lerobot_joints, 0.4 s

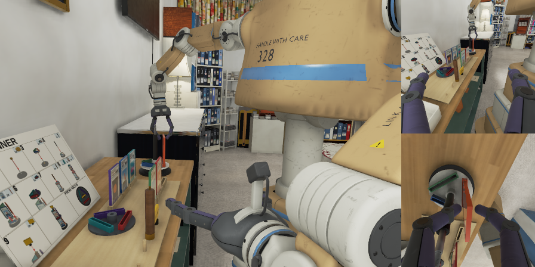R joints -12 96 -52 59 -37 40 -87, 87 -714 964, -4 14 -99, -93 35 9, 21, tips 0 -19 146, 0 18 146. L joints 61 25 -102 38 -39 88 106, 381 135 1040, -26 -96 -7, -97 26 1, 126, tips 0 75 146, 0 -74 147. Torso joints 665. Base. Camera 632 474 1223, -53 -83 -18, -85 53 3
{"right_j1.pos": -11.5, "right_j2.pos": 96.0, "right_j3.pos": -52.2, "right_j4.pos": 59.3, "right_j5.pos": -37.0, "right_j6.pos": 40.2, "right_j7.pos": -86.9, "right_grip.pos": 16, "right_thumb_x.pos": 0.0, "right_thumb_y.pos": -18.9, "right_thumb_z.pos": 145.8, "right_index_x.pos": 0.0, "right_index_y.pos": 18.4, "right_index_z.pos": 146.4, "left_j1.pos": 61.0, "left_j2.pos": 25.2, "left_j3.pos": -101.7, "left_j4.pos": 37.6, "left_j5.pos": -39.3, "left_j6.pos": 87.8, "left_j7.pos": 105.8, "left_grip.pos": 100, "left_thumb_x.pos": 0.0, "left_thumb_y.pos": 74.6, "left_thumb_z.pos": 146.0, "left_index_x.pos": 0.0, "left_index_y.pos": -74.1, "left_index_z.pos": 146.5, "t1.pos": 665.2, "forward.pos": 0.0, "left.pos": 0.0, "turn_left.pos": 0.0}

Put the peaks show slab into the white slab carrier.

{"right_j1.pos": -0.9, "right_j2.pos": 108.7, "right_j3.pos": -65.8, "right_j4.pos": 71.1, "right_j5.pos": -31.6, "right_j6.pos": 44.0, "right_j7.pos": -80.5, "right_grip.pos": 17, "right_thumb_x.pos": 0.0, "right_thumb_y.pos": -18.8, "right_thumb_z.pos": 145.6, "right_index_x.pos": 0.0, "right_index_y.pos": 19.0, "right_index_z.pos": 146.5, "left_j1.pos": 60.9, "left_j2.pos": 25.3, "left_j3.pos": -101.7, "left_j4.pos": 37.6, "left_j5.pos": -39.3, "left_j6.pos": 87.8, "left_j7.pos": 105.8, "left_grip.pos": 100, "left_thumb_x.pos": 0.0, "left_thumb_y.pos": 74.6, "left_thumb_z.pos": 146.0, "left_index_x.pos": 0.0, "left_index_y.pos": -74.1, "left_index_z.pos": 146.5, "t1.pos": 665.3, "forward.pos": 0.1, "left.pos": 0.0, "turn_left.pos": 0.0}
